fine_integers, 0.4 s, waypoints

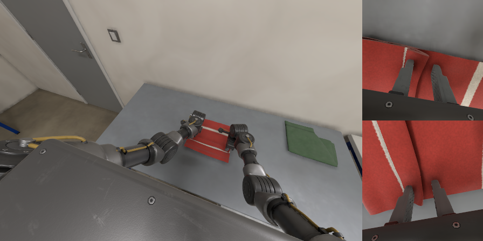R 562 -141 821, -1 0 -100, 100 -4 -1, 30. L 573 102 822, 0 7 -100, 100 -4 -1, 30. Base. Head 20 54. Camera 117 25 1626, 55 20 -81, 34 -94 0
56217,-14121,82148,-22550,-21723,80,2988,57261,10176,82175,-22242,-21380,-767,2991,0,0,0,3502,9479

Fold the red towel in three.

57800,-14127,83690,-22632,-21802,12,3388,58826,10102,83640,-22242,-21379,-766,3391,3,0,1,3473,9482
